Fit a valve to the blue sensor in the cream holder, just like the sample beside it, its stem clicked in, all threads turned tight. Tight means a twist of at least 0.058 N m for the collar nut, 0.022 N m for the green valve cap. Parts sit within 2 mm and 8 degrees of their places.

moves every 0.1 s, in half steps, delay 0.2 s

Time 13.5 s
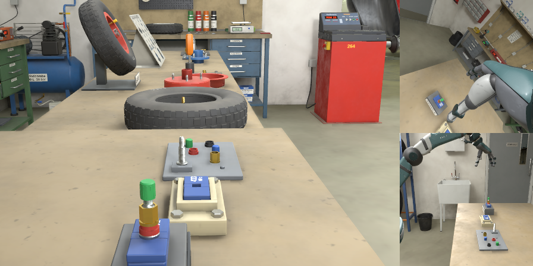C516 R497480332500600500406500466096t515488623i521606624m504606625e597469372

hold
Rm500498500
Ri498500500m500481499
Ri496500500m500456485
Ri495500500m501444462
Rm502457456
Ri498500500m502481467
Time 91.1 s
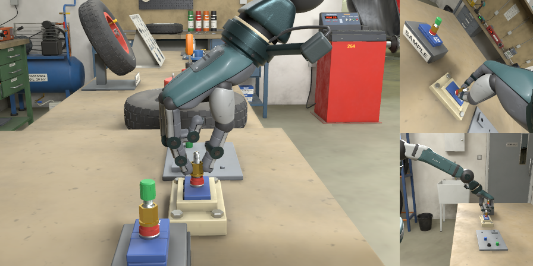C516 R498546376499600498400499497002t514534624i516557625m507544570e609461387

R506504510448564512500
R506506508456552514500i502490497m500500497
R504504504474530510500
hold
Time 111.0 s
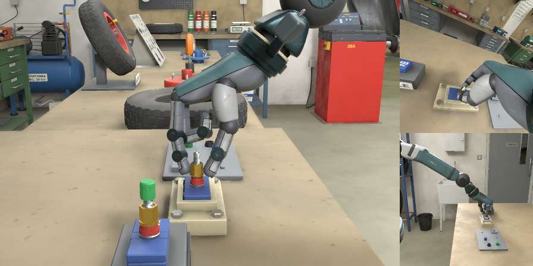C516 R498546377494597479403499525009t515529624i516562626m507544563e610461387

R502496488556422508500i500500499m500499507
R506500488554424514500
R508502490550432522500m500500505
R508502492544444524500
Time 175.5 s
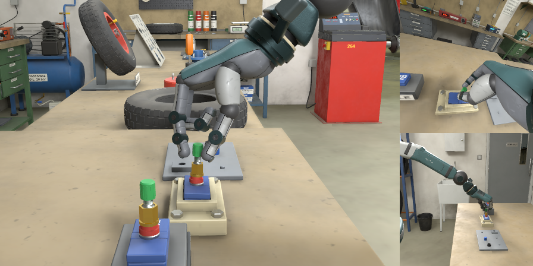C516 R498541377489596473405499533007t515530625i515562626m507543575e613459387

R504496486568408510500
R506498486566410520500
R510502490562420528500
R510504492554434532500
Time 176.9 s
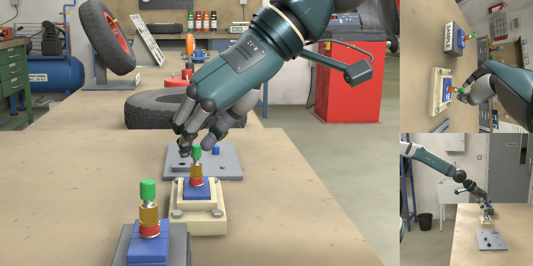C516 R498540376463584540426500433006t515531625i515562626m507543575e617458386

R500500500496504496500t500506500i501494500
R498500500486514488500t501504499i501495499m500500499
R494500502476528482500t501508497i501492497m500500497
R490502506456552474500t502511495i502489495
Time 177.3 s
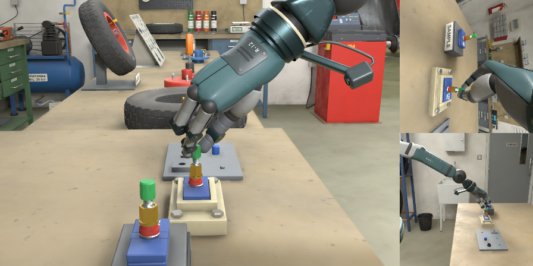C516 R498540375467586538424500435001t515535625i516558627m507543574e616458386

R490502510440576470500m500500497
R492502514432590476500t502511497i502491497m500500497
R498502514430596486500t502509498i501492498m500500497
R502504514428594500500t502510497i501491497m500500497
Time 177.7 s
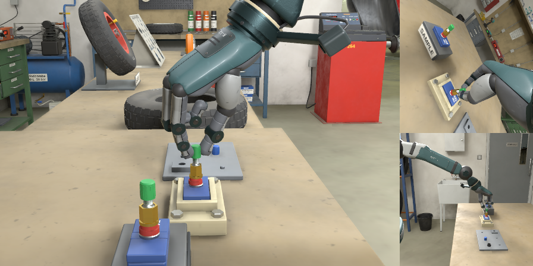C516 R498540376497599510402499480000t515535624i516557625m507543571e611460386

R506508514430590512500t502511497i501489496m500500497
R508508512436576520500t502512497i501488496m500500497
R510510510444560524500i502488496m500500497
R508508506466536518500m500500497
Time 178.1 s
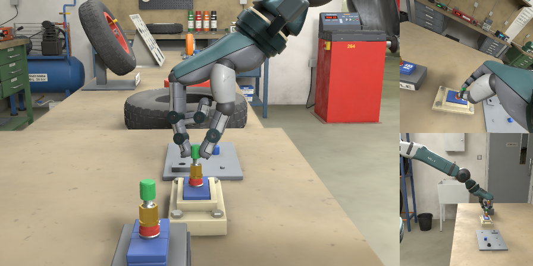C516 R498541377483592465410499543000t515536624i516557626m507544567e615459388

Rm500500497
hold
hold
R500502500504496498500t501509497i501491497m500501499
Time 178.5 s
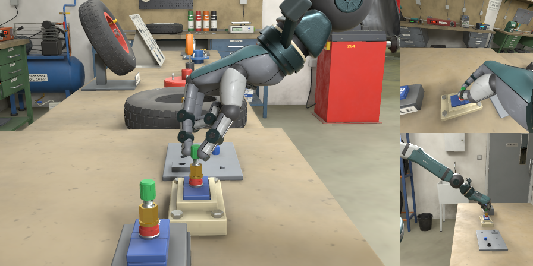C516 R498541377469584455418500557000t515536625i516557626m507544564e618458388

R500502500508492496500t500503499i500497499m500501500
R498500498512488492500t500499500i500501500m500500501
R498498496520480490500t500497500i500503500
R494496492542454484500t500495500i500505500
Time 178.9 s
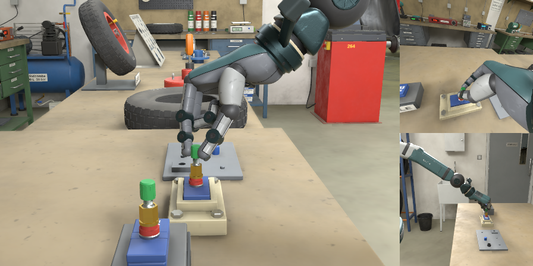C516 R498541377474587458415500553001t516535625i516558626m507544563e617458388

R492494490562428480500i499505500m500499504
R492494488570414484500m500500504
R498496486570408494500i500501500
R504496486568406508500m499500502
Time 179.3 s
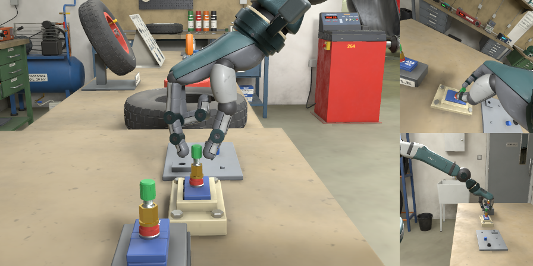C516 R498541377498599489401499510008t515530625i515563626m507543567e611460387

R506498486568408520500m499500502
R508502490562418530500
R510502490554434532500t500501500m500500502
R508502494534460522500m500500502
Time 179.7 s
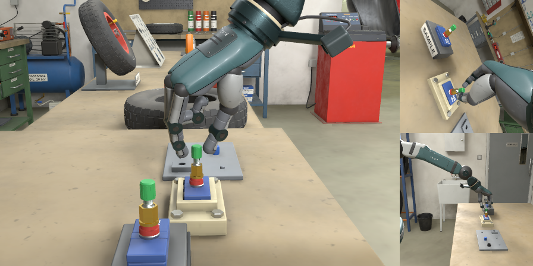C516 R498540376479593531415499447008t515530625i516564626m506543569e614459386

Rm500500502
R500502500502498502500m500500502
Rm500500502
Rm500500502
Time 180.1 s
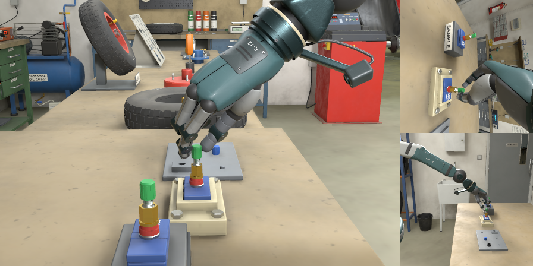C516 R498540376464584540426500433007t516531625i516564626m506543571e617458386

R500500500500500500500t499506500i500494500m500500502
R500500500502498502500
R500500500504496504500t500506500i501493500
R500500500502498500500t500502500i500495500
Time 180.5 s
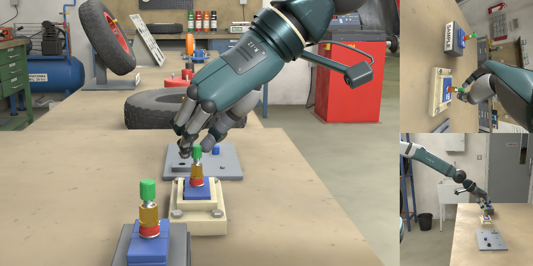C516 R498540376463584540426500433002t515534625i516560626m506543574e617458386

R500500500496504496500t501505498i501494498
R496502500486516488500t501509497i501491497m500500498
R494502502476528482500t501513495i502489495m500500497
R492502506456552474500t501511497i501491497m500500497
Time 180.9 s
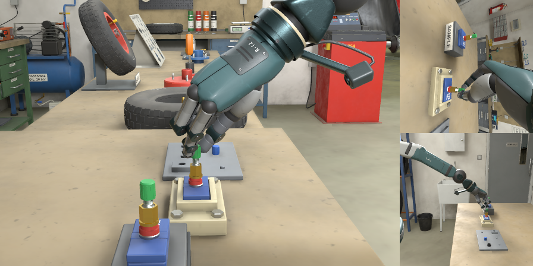C516 R498540375467586538424500435001t515535625i516557626m506543574e616458386

R492500510440576470500t501507498i501495498m500500497
R492502514432590476500t502508498i501494498m500500497
R496502514430596486500t502509497i501492497m500500497
R502506514428596500500t502510497i501491497m500500497
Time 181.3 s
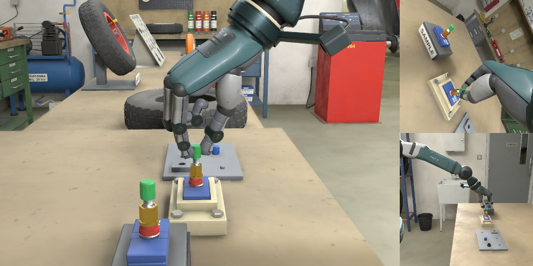C516 R498540376497599510402499480000t514535624i516558626m506543570e611460386

R506508514430590512500t503511497i502490497m500500497
R508508512436576520500m500500497
R508510508446560524500m500500497
R506508506466534518500i501489496m500500497
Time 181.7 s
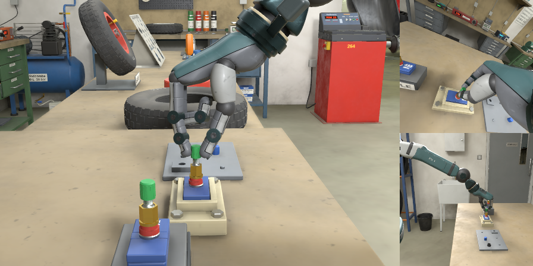C516 R498541377483592465410499543000t514536624i516558626m506544566e615459388

hold
R500504500498502502500
Rm500501499
hold
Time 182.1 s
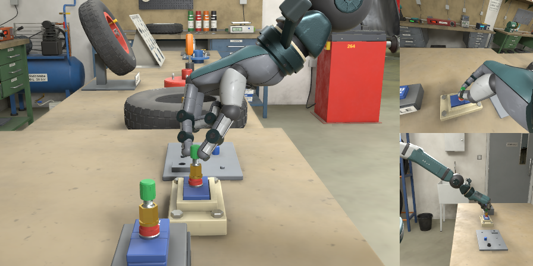C516 R498541377469584455418500557000t515536625i516557625m506544564e618458388

R500504500502498498500t501508497i501492497
R500502498504496498500t500503499i500497499
R500500498508492496500t500499500i500501500m500499501
R498500498512488492500t500497500i500503500
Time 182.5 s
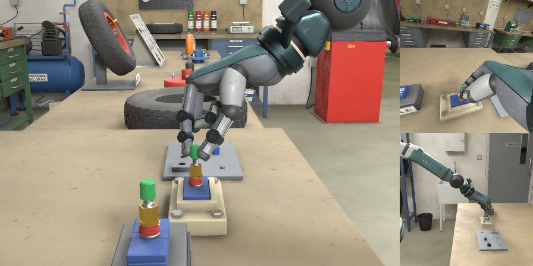C516 R498541377470585456417500556001t515535624i516558625m506545563e618458388

R496498496520480490500t500495500i499505500
R494496492540456484500
R492492490560430480500m500500501
R494494488570412486500i500501500m500500504
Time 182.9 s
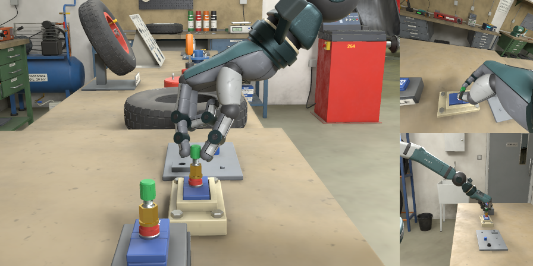C516 R498541377484593467409499541007t515531624i515562626m507544564e615459388

R498496486570408496500
R502496486570406508500m500500508
R506498486568408518500
R510502490564418528500
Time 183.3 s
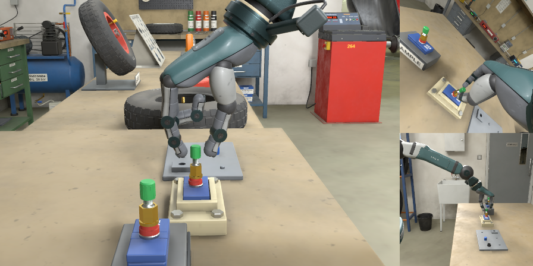C516 R498540376495599512403498476008t515530624i515564626m507543568e611460386

R510502492554434532500m500500502
R508502496534462522500m500500502
R502502498514486510500
R500500498502498502500
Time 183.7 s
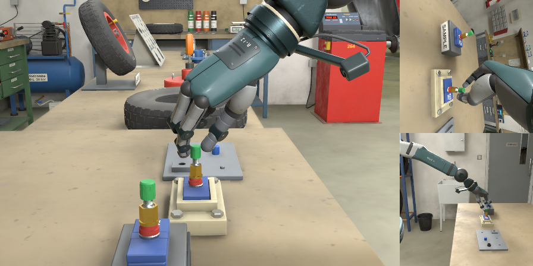C516 R498540376465585539425500434008t515530624i515564626m507543573e617458386

R500500498
R500500500500500500500t500505500i500494500
R500500500502498502500
R500500500504496504500t500505500i501494500
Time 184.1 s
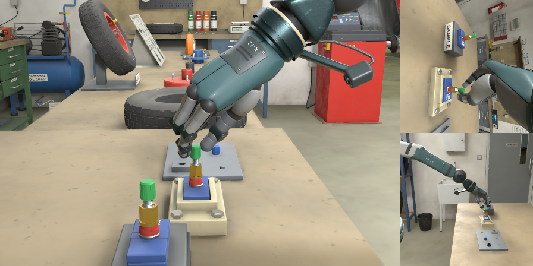C516 R498540375464584540426500433007t515531625i515563626m507543574e617458386

R500500500502498500500t500505500i501494500
R500500500496504496500t500502499i501496499
R498502502486516488500t500506498i501493497m500500498
R494502504476528482500t501510496i502490495m500500497
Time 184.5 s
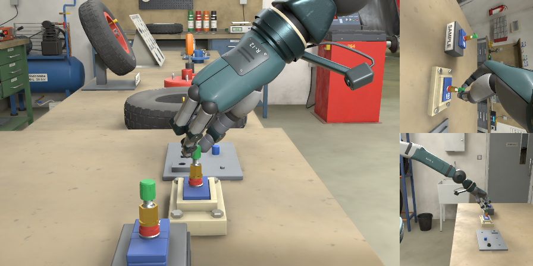C516 R498540375464584540426500433001t515534625i516558627m507543574e617458386

R492502506456552474500t501511496i501490496m500500497
R490500508440576470500t502511497m500500497
R492500512432590476500m500500497
R496502514430594488500m500500497
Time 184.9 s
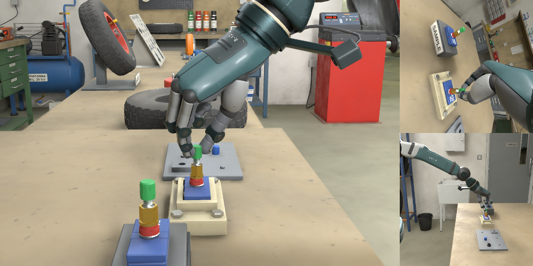C516 R498540376490597521407499464000t514535624i516557625m507544571e612460386

R502506514428596500500m500500497
R506508512428592512500
R508508510436576520500m500500497
R508510510446558524500
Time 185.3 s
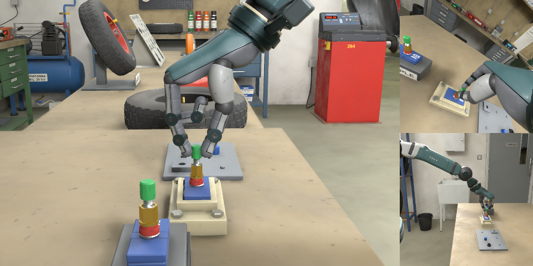C516 R498541376490596474405499531000t514535624i516557625m507544568e614459388

R506508506466534518500m500500497
hold
hold
Rt502510497m500501498
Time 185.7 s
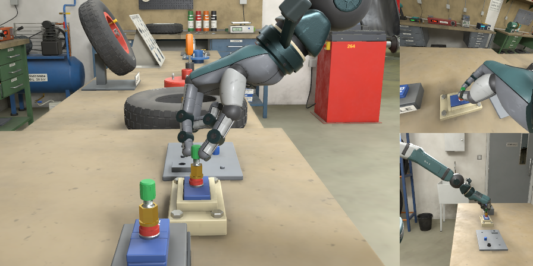C516 R498541377470584456418500557000t515535624i516557625m507544565e618458388

Rt502508498i501493498m500501499
R500502498504496498500t500503499i500498499
R500500498508494496500t500499500i500501500m500499501
R498500498512488492500t500497500i500503500
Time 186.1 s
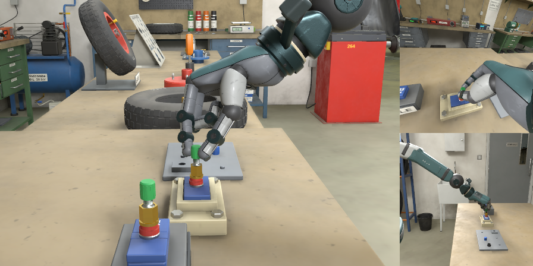C516 R498541377470585456417500556001t515535624i516557625m507545563e618458388

R496498496520480490500t500496500i500504500
R492494492540456484500
R492492490560430480500m500500501
R494494488570412484500m500498503
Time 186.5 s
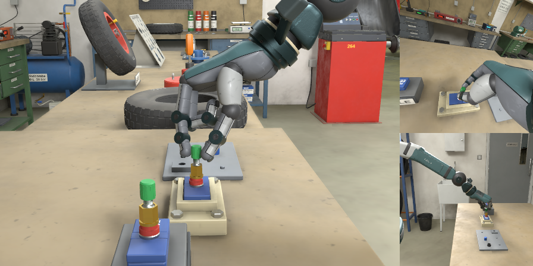C516 R498541377484593467409499541006t515531624i516561625m507544564e615459388

R498496486570406494500i499501500m499500507
R502496486568406508500
R506498486568408520500m500500504
R510502490564418530500m500500502
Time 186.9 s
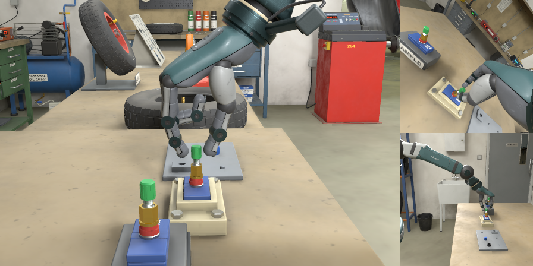C516 R498540376496599512403499476007t515531624i515563625m506543570e611460386

R510502492554434534500m500500502
R506502496534462522500m500500502
Rm500500502
R500502498502498500500m500501502
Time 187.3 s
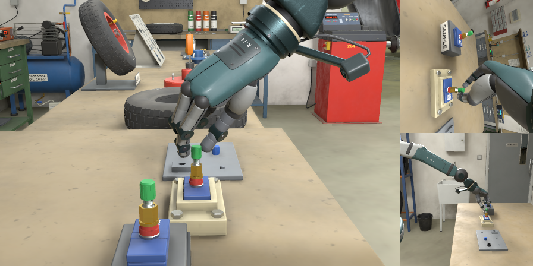C516 R498540376465585539425500434007t515531624i515563625m506543572e617458386

R502500498500500500500
hold
R500500500t500505500i501495500
R500500500502498502500
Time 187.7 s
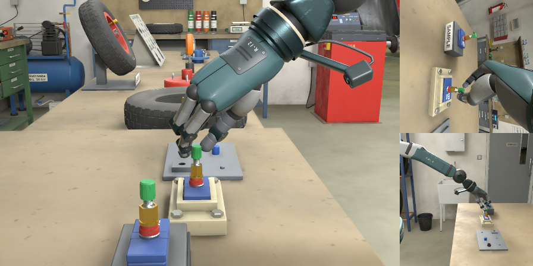C516 R498540375464584540426500433007t515531624i515563625m506544574e617458386

R500500500504496504500t500505500i501495500
R500500500502498502500t500505500i500495500
R498502500496504496500t500502499i500497499
R496502502486516488500t501506498i501494498m500500498
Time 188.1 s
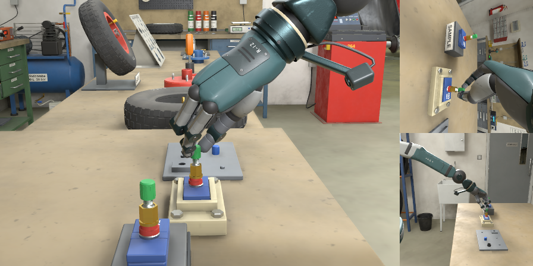C516 R498540375462583540427500432002t515535625i516559626m506544574e617458386

R494502504476528482500t501510496i502491496m500500497
R492502506456552474500i501491497m500500497
R492500510440576470500t501511497i501490497m500500497
R492500512432590476500m500500497
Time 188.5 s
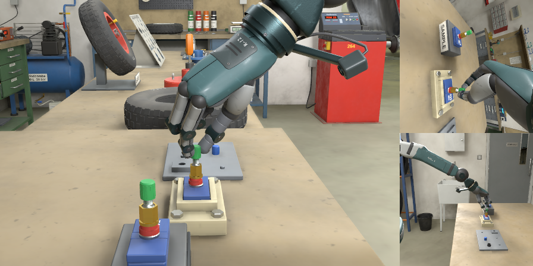C516 R498540376481593530414498449000t514535624i516557625m506544572e613459386

R496502514430594486500t502510497m500500497
R502506514428596500500m500500497
R506508514428592512500
R508510512436576520500m500500497
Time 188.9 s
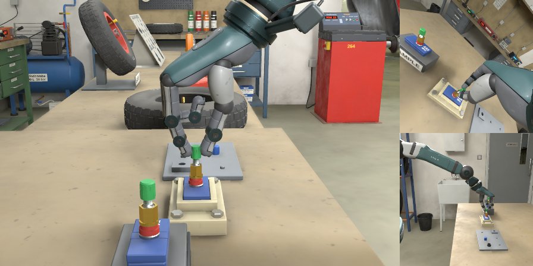C516 R498541376497599485401499515000t514536624i516557625m507544568e612460387

R508510510446558524500
R506508506468534516500
R504506504488512506500t502510497m500500497
R502504502498502502500
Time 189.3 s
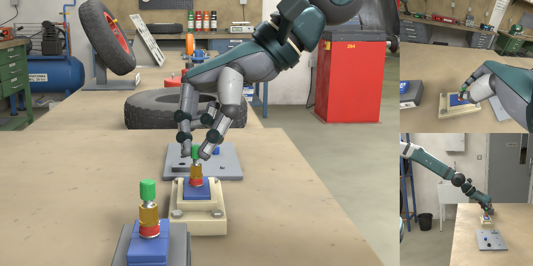C516 R498541377471585456417500556000t515536624i516557626m507544566e618458388

hold
hold
R500502500504496498500t500508498i501493498m500501499
R498502498508492496500t500503499i500498499m500501500
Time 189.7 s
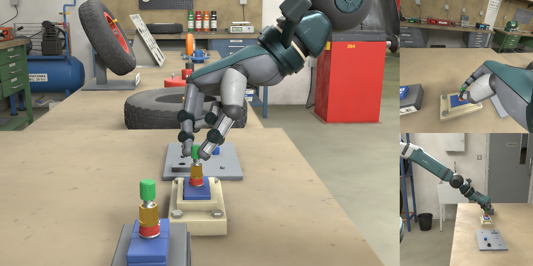C516 R498541377469584455418500557000t516536624i516557625m507544563e618458388

R498500498512488492500t500499500i500501500m500500501
R496498496520480490500t500497500i500503500m500499501
R494496492542454484500t500496500i499504500
R492494490560428480500
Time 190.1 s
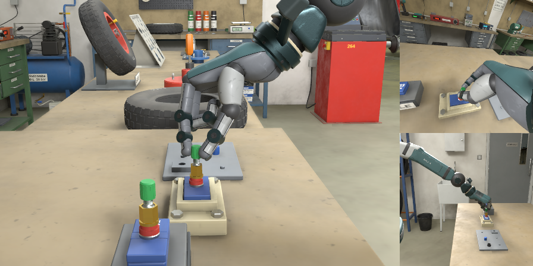C516 R498541377478589461413500549003t516534624i516559626m507545564e616458388

R494494488570414484500i499503500m500500502
R498494486570408494500i500502500m500499505
R502496486568406508500m500500504
R506500486568408520500m500498504
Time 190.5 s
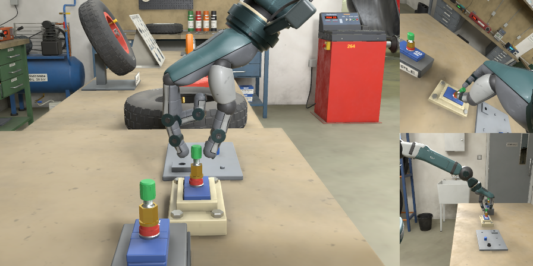C516 R498540376499600501400499493007t515531624i515563626m507544566e611460387

R508502490564418530500m500499504
R510502492554434532500
R508502494534462522500
Rm499500502
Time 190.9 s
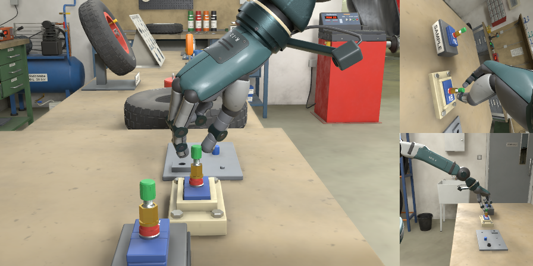C516 R498540376470588537421499438007t515531624i515563626m507542571e616459386

R500502498502498502500
R500500500m500501502
hold
R500500500500500500500t499505500i500495500
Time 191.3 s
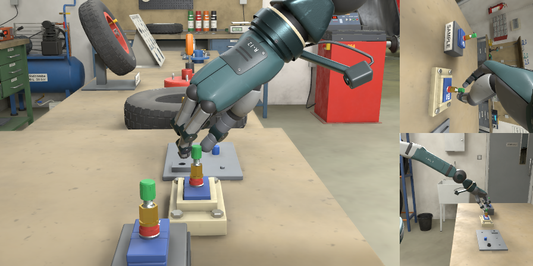C516 R498540376464584540426500433007t515531624i515563626m506543573e617458386

R500500500502498502500
R500500500504496504500t500505500i501494500
R500500500502498500500t500505500i501494500
R500500500496504496500t500502499i500497499
R496502502486516488500t501505498i501494497m500500499
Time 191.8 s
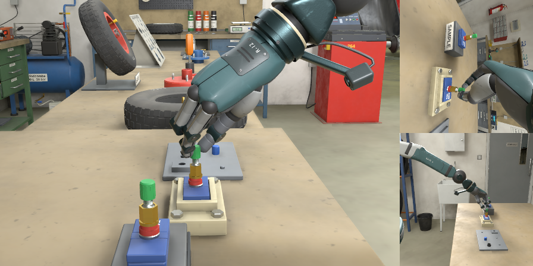C516 R498540376462583541427500432001t515534625i516559626m507543574e617458386

R494502504476528482500t501509497i501491496m500500497
R492502506456552474500t502511496i502490496
R492500508440576470500m500500497
R492502512432590476500t502510497m500500497
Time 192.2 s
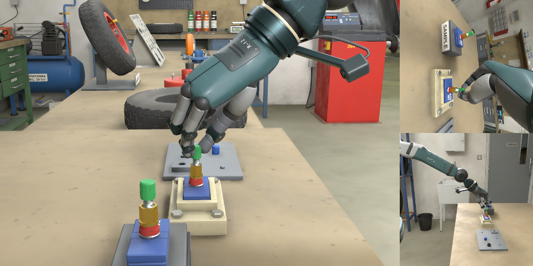C516 R498540376476591534417499444000t514535624i516557625m507543572e613459386

R496502514430596486500i501491497m500500497
R502504514428596500500m500500497
R506508514430590512500
R508508512436576522500m500500497
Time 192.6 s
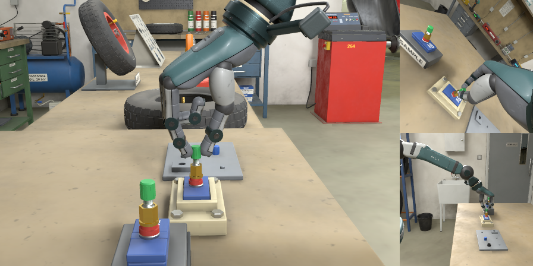C516 R498540376499600491400499506000t514535624i516557625m507543569e612460387

R508510510446560524500
R506508506466534516500m500500497
hold
R502504502498502502500
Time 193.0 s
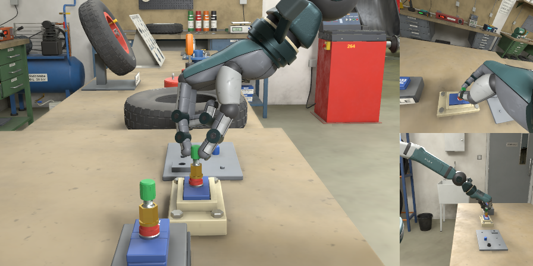C516 R498541377472586457416500555000t515536624i516557625m507544566e617458388

Rm500501498
hold
Rt500507498i501493498m500501499
R500502498504496498500t500503499i500498499m500500501
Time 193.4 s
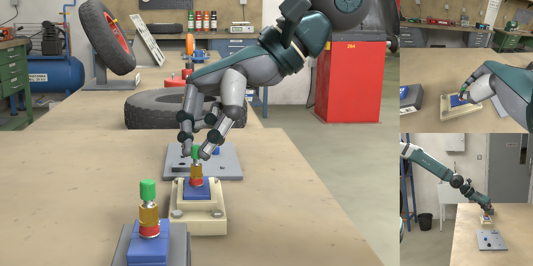C516 R498541377469584455418500557000t516535624i516557625m507544563e618458388

R498500498508492496500t500499500i500501500m500499501
R498500498512488492500t500497500i500503500
R496498496520480490500t500497500
R494496492542454484500
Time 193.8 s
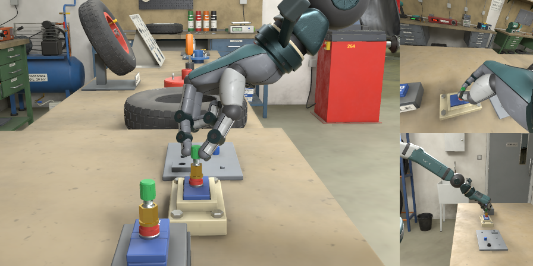C516 R498541377474587458415500553003t516534624i516559625m507544564e617458388

R492492490560428480500i500502500m500500502
R494494488570414486500t500499500m500498504
R498494488570408496500m499500506
R502496486570406508500i499501500
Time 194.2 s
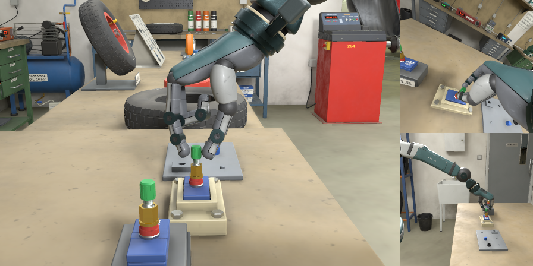C516 R498541377497599489401499510005t515532624i516561625m507543566e612460387

R506498486568408518500i499501500m500500503
R510502490564418528500t500499500m500500502
R510502492554434532500m500500502
R508504494532462522500m500500502
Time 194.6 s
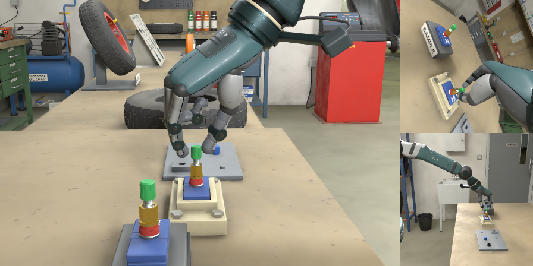C516 R498540376479593532415499447006t515531624i515563625m507543570e614459386

R502502496512486510500m500500502
Rm500500502
hold
Rm500501502
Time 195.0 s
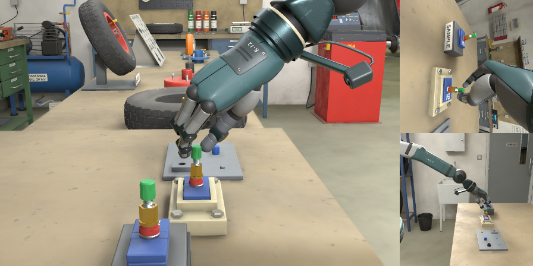C516 R498540375464584540426499433007t515531624i515563625m507543573e617458386

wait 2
R502500500504496502500t500504500i501496500
hold
R500500500i501496500
R498500500496506496500t500503500i500496500
